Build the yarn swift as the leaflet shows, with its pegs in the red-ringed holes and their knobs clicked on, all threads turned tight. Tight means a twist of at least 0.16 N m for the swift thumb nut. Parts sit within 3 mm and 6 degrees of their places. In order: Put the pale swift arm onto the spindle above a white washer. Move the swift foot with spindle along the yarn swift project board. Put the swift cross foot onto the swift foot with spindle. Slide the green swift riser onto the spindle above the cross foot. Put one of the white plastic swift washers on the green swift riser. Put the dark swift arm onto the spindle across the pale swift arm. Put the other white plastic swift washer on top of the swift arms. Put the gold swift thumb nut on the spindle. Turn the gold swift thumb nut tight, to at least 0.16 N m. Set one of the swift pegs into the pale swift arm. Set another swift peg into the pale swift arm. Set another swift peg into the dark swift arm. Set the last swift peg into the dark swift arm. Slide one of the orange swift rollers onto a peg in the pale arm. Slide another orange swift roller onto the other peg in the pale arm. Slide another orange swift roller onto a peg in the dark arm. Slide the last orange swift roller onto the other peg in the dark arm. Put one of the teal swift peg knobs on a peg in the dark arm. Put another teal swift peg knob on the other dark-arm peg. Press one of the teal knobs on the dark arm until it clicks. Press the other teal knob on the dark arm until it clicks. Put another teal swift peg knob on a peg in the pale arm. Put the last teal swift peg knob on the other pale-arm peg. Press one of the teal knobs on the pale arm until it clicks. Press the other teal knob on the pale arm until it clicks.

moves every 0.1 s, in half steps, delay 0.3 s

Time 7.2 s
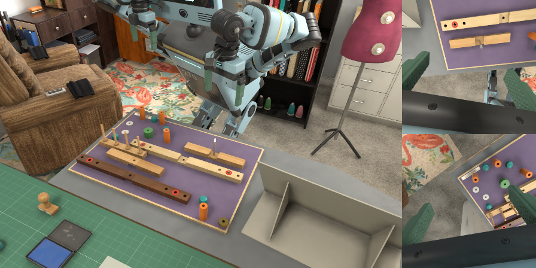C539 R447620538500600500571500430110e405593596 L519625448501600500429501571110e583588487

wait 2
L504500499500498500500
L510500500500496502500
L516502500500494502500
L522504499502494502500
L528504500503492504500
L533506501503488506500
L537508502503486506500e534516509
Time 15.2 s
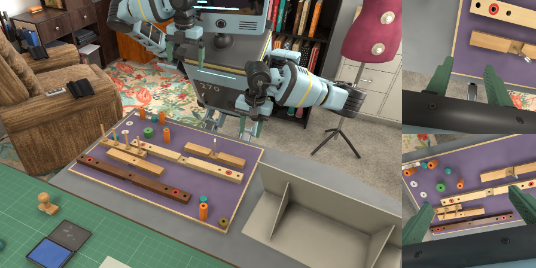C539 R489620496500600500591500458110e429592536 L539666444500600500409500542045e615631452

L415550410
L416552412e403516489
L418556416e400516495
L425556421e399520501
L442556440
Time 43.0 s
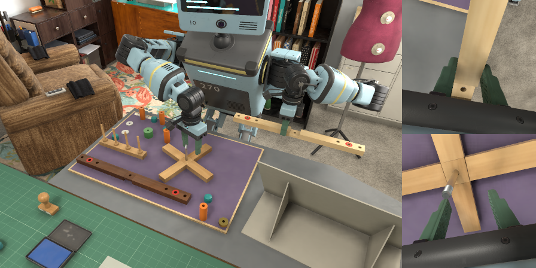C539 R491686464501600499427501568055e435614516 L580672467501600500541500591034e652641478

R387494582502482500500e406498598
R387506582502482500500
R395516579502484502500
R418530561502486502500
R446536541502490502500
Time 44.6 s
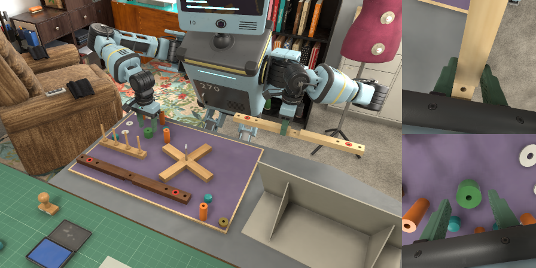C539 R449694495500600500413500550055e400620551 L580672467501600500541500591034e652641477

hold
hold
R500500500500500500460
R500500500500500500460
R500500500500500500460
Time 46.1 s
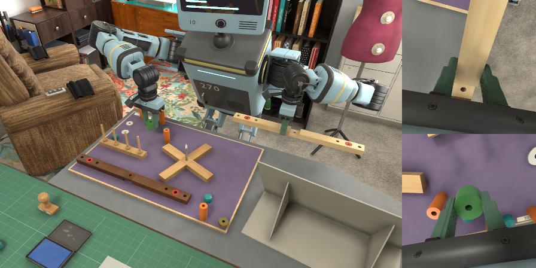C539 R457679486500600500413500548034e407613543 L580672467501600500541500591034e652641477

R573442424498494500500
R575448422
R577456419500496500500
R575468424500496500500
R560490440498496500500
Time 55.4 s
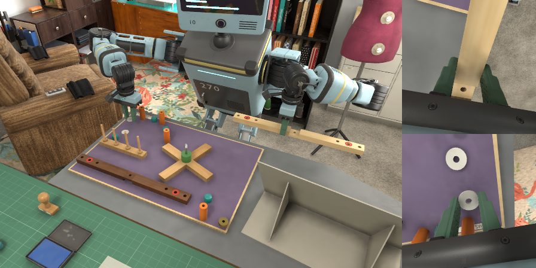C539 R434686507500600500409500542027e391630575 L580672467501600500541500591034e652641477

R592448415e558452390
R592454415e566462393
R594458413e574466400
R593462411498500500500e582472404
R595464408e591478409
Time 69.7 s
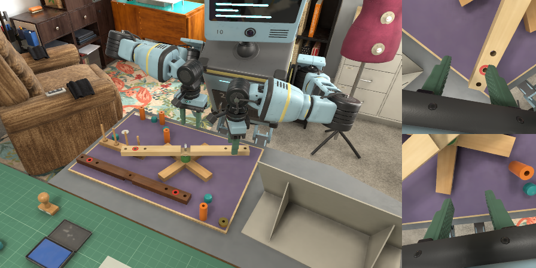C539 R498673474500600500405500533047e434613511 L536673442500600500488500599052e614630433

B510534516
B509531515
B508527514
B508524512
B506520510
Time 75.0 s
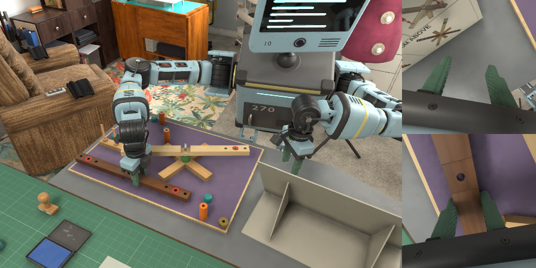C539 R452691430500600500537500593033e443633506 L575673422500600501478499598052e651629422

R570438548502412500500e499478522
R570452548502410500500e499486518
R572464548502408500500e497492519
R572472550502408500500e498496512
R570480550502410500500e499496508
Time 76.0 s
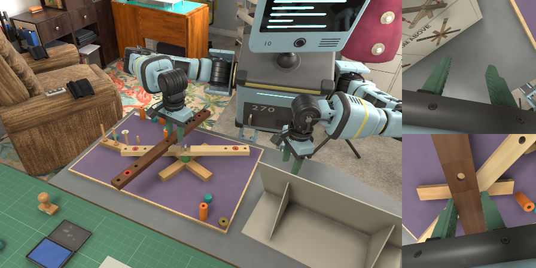C539 R485667453500600499410500543033e443627515 L575673422500600501478499598052e651630422

R520522513500474498500
R507510505
hold
hold
R495502505495500497500
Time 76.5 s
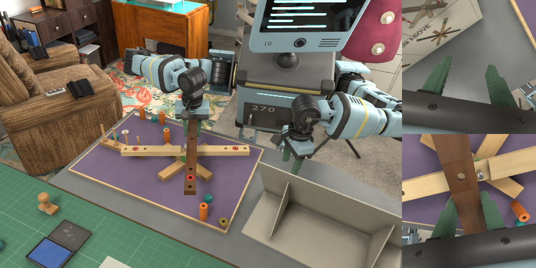C539 R496672460500600500400500498033e442628514 L575673422500600501478500598052e651630422

R485506510493500493500
R476510516493500491500
R474512516493502493500
R478512514495502495500
R483512511
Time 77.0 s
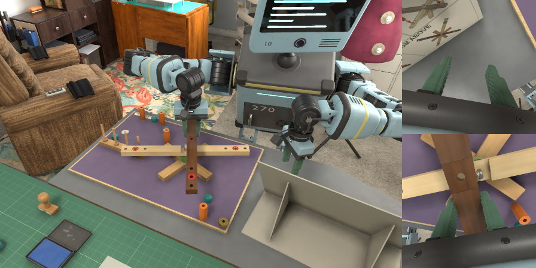C539 R493673462505600496400505497033e440632521 L575673422500600500478500598052e651630422

R491516505498500498500
R498520502
R502516500
R502508498
R500504500
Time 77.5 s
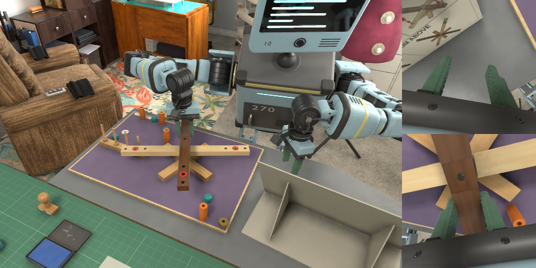C539 R489678464508599493400507498033e439637528 L575673422500600501478500598052e651630422

R498502502
R498502500
R498502498
R500504498
R502506500
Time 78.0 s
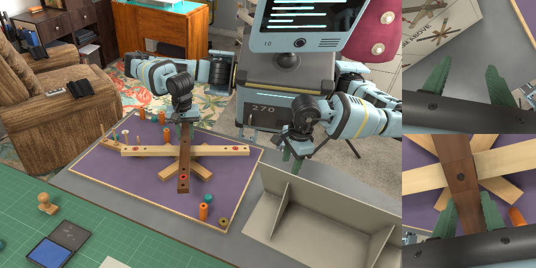C539 R489679464507599493400507498033e439637528 L575673422500600501478500598052e651630422

R499510504
R497512507498500498500
R497512505
R497514505502500502500
R498508502509500509500
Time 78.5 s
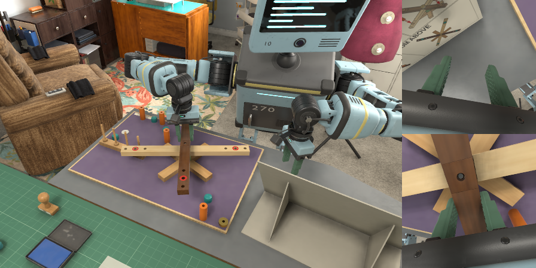C539 R489681464508599492400508498033e439639529 L575673422500600501478499598052e651630422

R500498498515500516500
R502496498512500512500
hold
hold
R502500502
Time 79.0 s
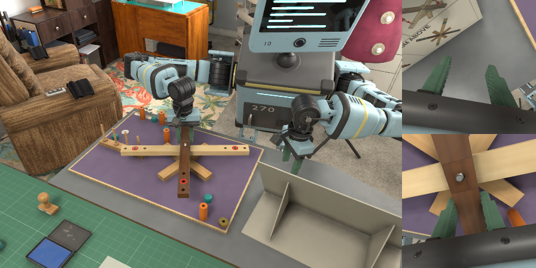C539 R489683464501600499400501498033e439636523 L575673422500600500478500598052e651630422

R502502502
R500502500
R496502501
R497502496
R501502496
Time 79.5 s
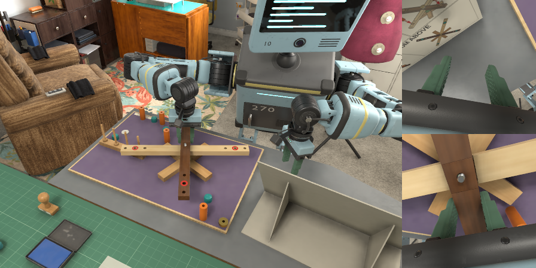C539 R489683464500600500400500498033e439636523 L575673422500600501478500598052e651630422

R506500499
R506500501
R500500502
R496500501
R497500496
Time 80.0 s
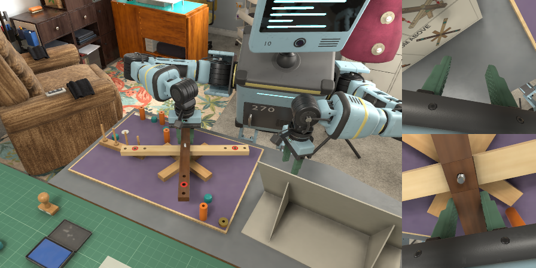C539 R489684464500600500400500498033e439637522 L575673422500600500478500598052e651630422

R501500494
R503500495
R502502500
hold
R500502500
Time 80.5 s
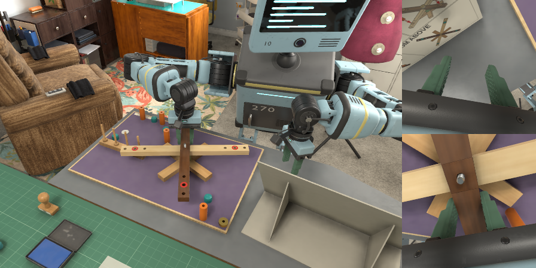C539 R489684464500600500400500498033e439637522 L575673422500600500478500598052e651630422

hold
hold
hold
R502506500
R502510502500502500500
hold
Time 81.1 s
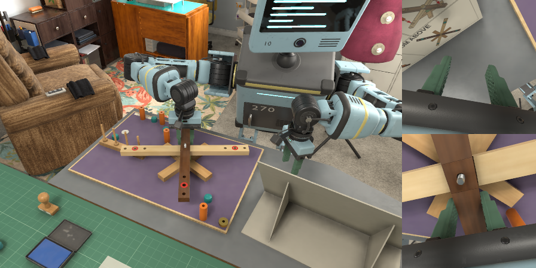C539 R489685464500600500400500498033e439637523 L575673422500600500478500598052e651630422

R500502500
hold
hold
R500500500500500500518
hold
hold
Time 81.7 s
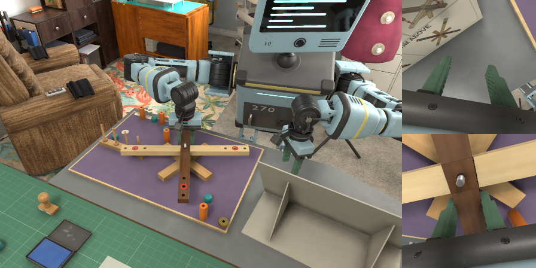C539 R489686464500600500400500499033e439638523 L575673422500600501478500598052e651630422

hold
R500496500
R500476500
R496454501
R479444511500502502500
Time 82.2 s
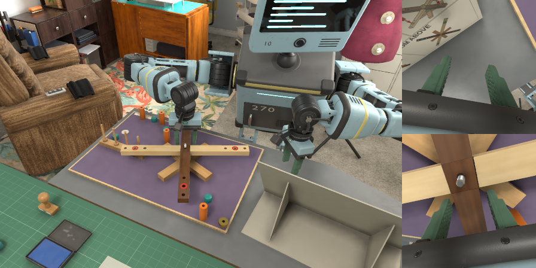C539 R489686464500600500400500499051e439637523 L575673422500600500478500598052e651630422

R455450525500506502500
R425468540500510500500
R403488551502510500500
R391502557502512500500
R392510559500514502500
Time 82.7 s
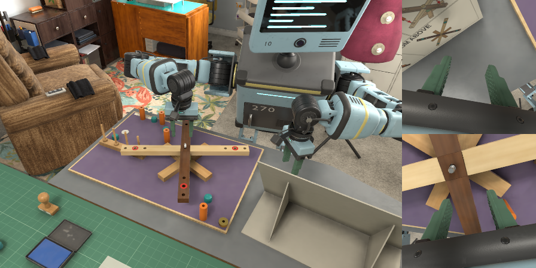C539 R480674469500600500400500503051e439638531 L575673422500600501478499598052e651630422

R393516557500512502500
R391522557502512502500
R391526557502512502500
R393530557500512502500e523506567
R397538556500512502500
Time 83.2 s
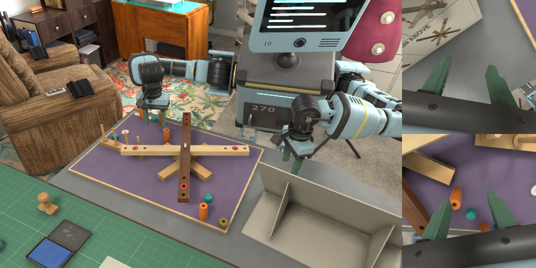C539 R454676483500600500401500513051e442650555 L575673422500600500478500598052e651630422

R403542551500512502500e522480553 Le498500500
R427544538500508502500
R451540526501506504500
R478526512500502502500
hold
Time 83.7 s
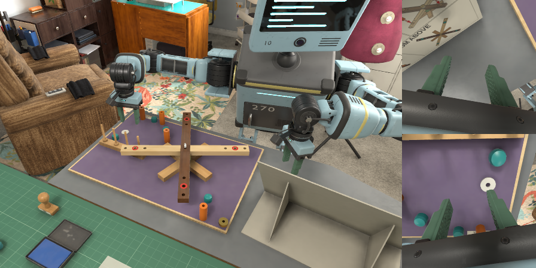C539 R428685498501600500403501524051e447649570 L575673422500600501478499598052e651629422

hold
hold
R502524498
R504548497
R502554500
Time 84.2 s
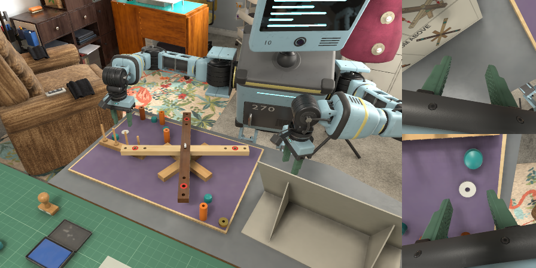C539 R424690500500600500403500525051e448649571 L575673422500600501478499598052e651629422

R500542500
R500524500
hold
hold
R500502500500500500460
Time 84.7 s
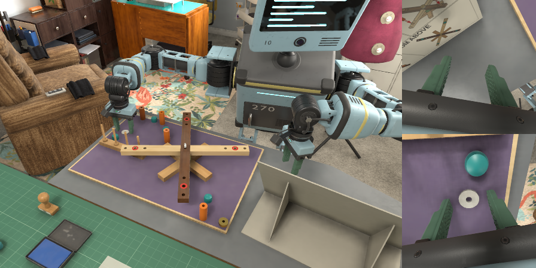C539 R424700499500600501403500525051e449649572 L575673422500600500478500598052e651629422

R500502500500500500460
R500502500500500500460
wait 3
R498502500500500502460
R498502502500500502469
R500498500
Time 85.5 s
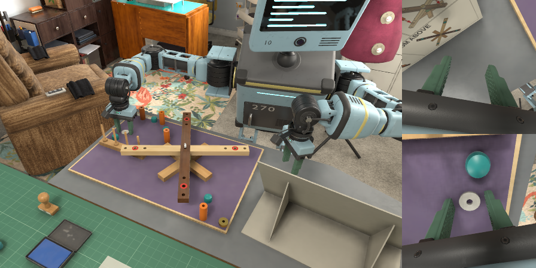C539 R425700499500600500403500525031e449649572 L575673422500600501478499598052e651629422

R504476497e500504498
R513452490e495506491
R538432474500500500500e491502481
R564424454e482492464
R582430443e474496447
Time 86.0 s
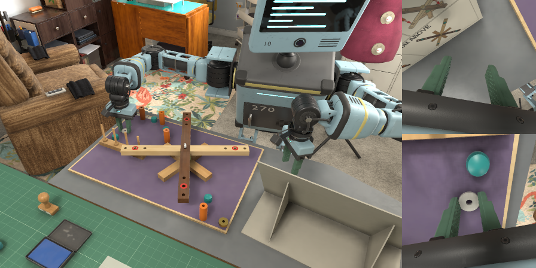C539 R425695499499600500403499525027e448650572 L575673422500600501478499598052e651630422

R590436440
R593444435500500498500
R595450435
R597454434
R597458432
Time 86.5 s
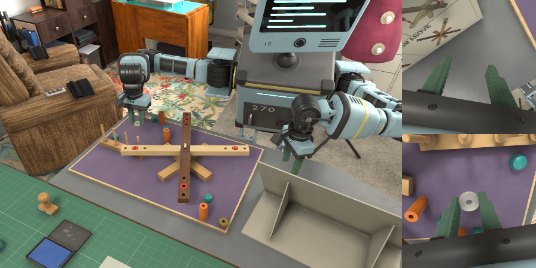C539 R446677484499600500403499525027e442647557 L575673422500600500478500598052e651630422

R599462432
R601466432e499472389
R601474432
R597480432498502498500
R577498448
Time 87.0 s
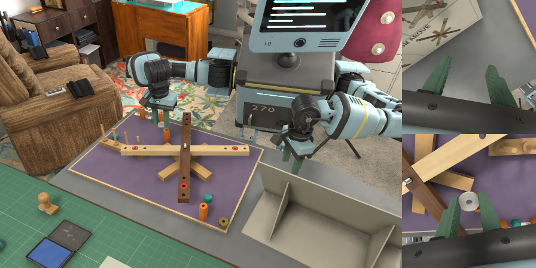C539 R473666466499600500403499525027e439641528 L575673422500600501478500598052e651630422

R553512463
R526512482
hold
R500500500
hold
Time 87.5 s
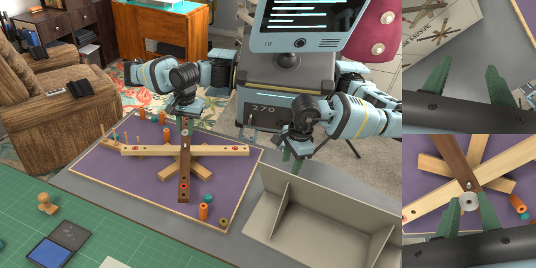C539 R490665454500600500403500526027e442637508 L575673422500600501478500598052e651630422

hold
R496516501493500497500
R492530501487500492500
R492536503484500490500
R494536503487500492500
R498532500
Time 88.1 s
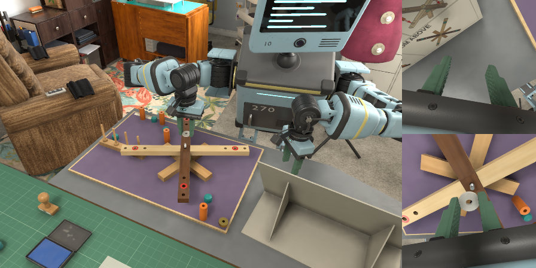C539 R490668454501600496403502526027e441639512 L575673422500600501478499598052e651630422

R500524498
R502518498
R502512500
R500506502
R499502504
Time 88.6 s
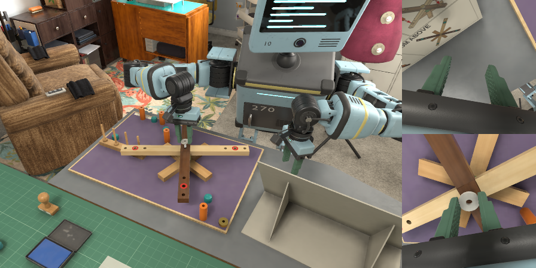C539 R489676454506599489404509526027e440643518 L575673422500600501478499598052e651630422

R498504500
R498504498
R498506498500500500500
R500508500
R501510504
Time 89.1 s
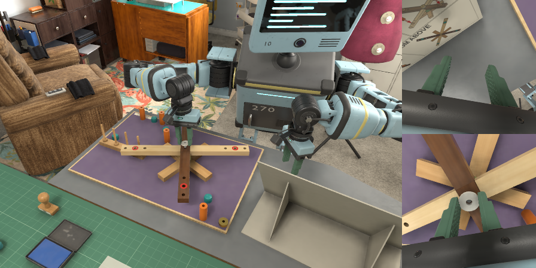C539 R489677454506599489404509526027e439643518 L575673422500600500478500598052e651630422

R499512504
R498514502
R498514502502500502500
R498512502513500508500e504494473
R500510500522500513500e508488450
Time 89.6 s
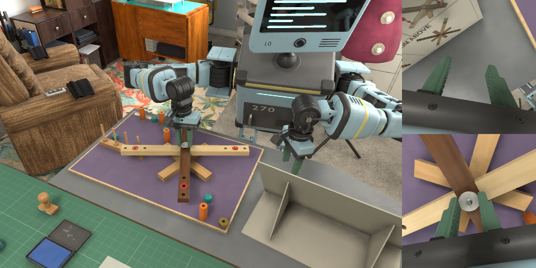C539 R489680454506599488404509525027e439644519 L575673422500600501478499598052e651630422

R500506500518500509500
hold
hold
hold
R500500500500500500520
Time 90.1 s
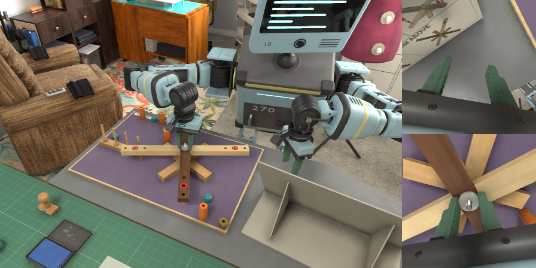C539 R489682454500600500403500526027e441643512 L575673422500600501478499598052e651630422

hold
hold
hold
R500496500
R500476500
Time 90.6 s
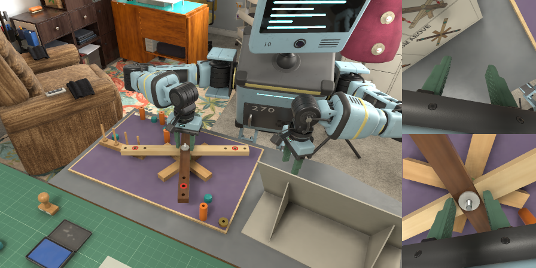C539 R489682455500600499403500526047e441643512 L575673422500600500478500598052e651630422

R501452496500502500500
R512442476500510500500
R525444452500522500500
R538460421500534500500
R547476400500544500500
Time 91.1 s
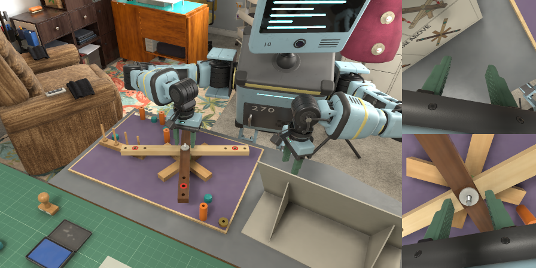C539 R489675454500600499404500527047e442640509 L575673422500600500478500598052e651630422

R552490391500548500500e557476398
R554498389500550500500e563464409
R552504389498550500500e568466417
R551508387498550502500e576480417
R552514389498550500500e583492418
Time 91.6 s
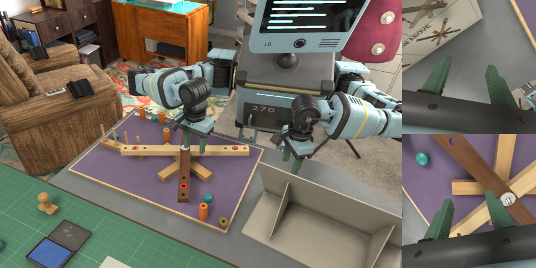C539 R501667430500600500420500560047e455633484 L575673422500600500478500598052e651630422

R552520389498550500500e589498423
R550526393498548500500
R546538402498544500500
R532558430498530500500
R517576463498516500500
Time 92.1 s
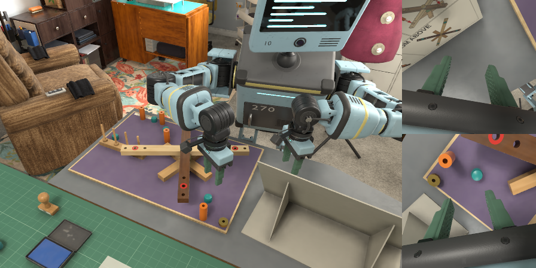C539 R515670400500600501455499589047e478630463 L575673422500600500478500598052e651630422

R504576485
R499564496498502500500
R498538500
hold
hold
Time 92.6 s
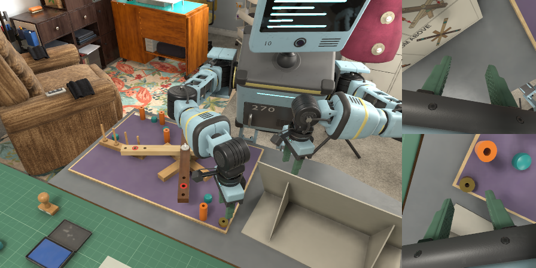C539 R521686388500600501473499596047e487638456 L575673422500600500478500598052e651630422

hold
hold
R497520496500498500500
R497542494500496500500
R497548496
R500536498
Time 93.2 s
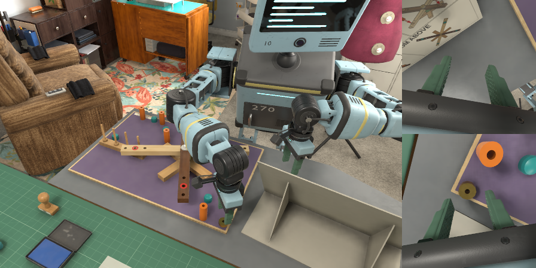C539 R520691388500600500473500596047e487640456 L575673422500600500478500598052e651630422

R500520500
hold
hold
hold
R500500500498500500460
